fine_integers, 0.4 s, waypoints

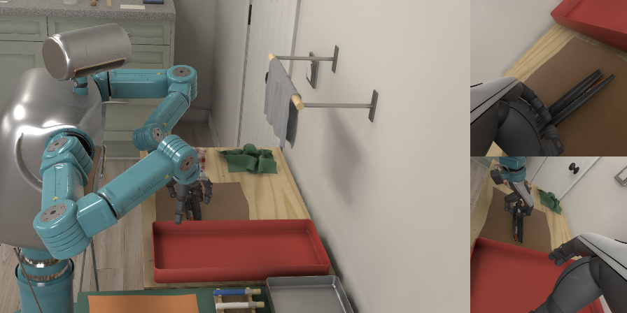R 402 -326 172, 0 0 -100, 57 82 -1, 96, tips 15 -12 123, 21 106 124, 4 106 125. L 411 -36 20, 0 0 -100, -100 -6 0, 1, tips 18 -35 106, 19 -56 108, 6 -45 63. Base. Camera 262 -1662 1019, 15 87 -46, 99 -14 8
40154,-32596,17223,-9288,-29988,80,9600,1504,-1203,12307,2121,10564,12425,405,10633,12532,41075,-3557,2015,22862,-21518,-29,72,1786,-3462,10578,1890,-5610,10767,647,-4458,6250,0,0,0

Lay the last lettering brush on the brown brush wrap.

40150,-32578,17255,-9288,-29987,80,9600,1500,-1198,12309,2123,10560,12426,403,10630,12534,41212,-3381,1397,23145,-21283,27,0,1864,-3791,10419,1912,-5290,10580,647,-4460,6241,3,2,0
